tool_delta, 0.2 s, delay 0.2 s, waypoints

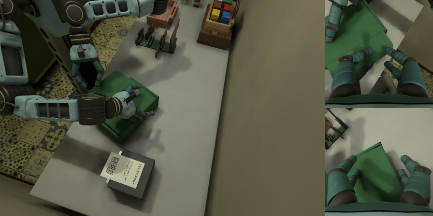R -38 564 340, 52 67 53, 48 29 -83, 94, tips 19 -55 131, 19 55 131, -19 55 131, -19 -55 131. L -220 535 398, 13 80 -59, -96 -6 -29, 26, tips 19 21 132, 19 -21 131, -19 -21 131, -19 21 131. Base. Camera 653, 6 87 49, 100 -7 0

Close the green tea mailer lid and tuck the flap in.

R499501500500500500501t500500500i500501499m500500500r500499500 L468513509499500506500i500500500m500499500r500500500
